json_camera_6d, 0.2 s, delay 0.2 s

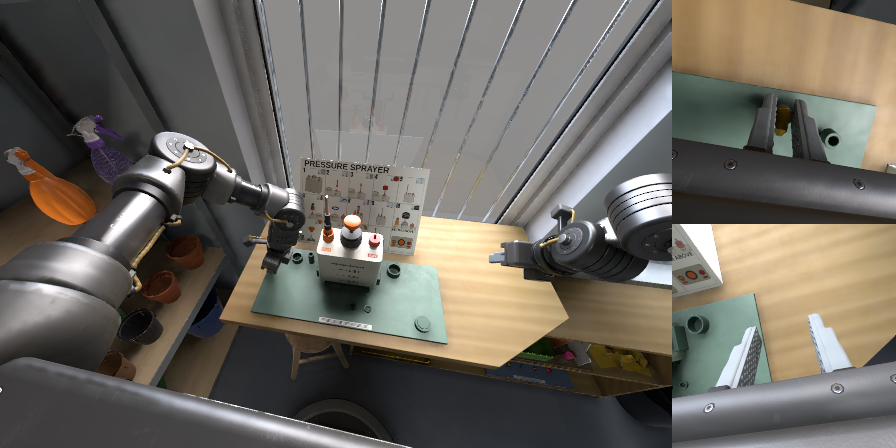R 397 84 547, 8 22 97, 99 12 -11, 48. L -211 142 775, -35 58 73, 20 -71 67, 16. Base. Camera 691, 0 -68 -73
{"right": {"position": [0.397, 0.084, 0.547], "rotation": [0.139, -0.969, 0.202, 0.987, 0.119, -0.112], "gripper": 0.048}, "left": {"position": [-0.211, 0.142, 0.775], "rotation": [-0.914, -0.383, -0.130, 0.204, -0.715, 0.669], "gripper": 0.016}, "base": [0.000, 0.000, 0.000]}

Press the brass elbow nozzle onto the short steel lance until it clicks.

{"right": {"position": [0.397, 0.084, 0.547], "rotation": [0.139, -0.969, 0.202, 0.987, 0.119, -0.112], "gripper": 0.048}, "left": {"position": [-0.203, 0.107, 0.739], "rotation": [-0.872, -0.488, -0.032, 0.358, -0.682, 0.638], "gripper": 0.000}, "base": [0.000, 0.000, 0.000]}
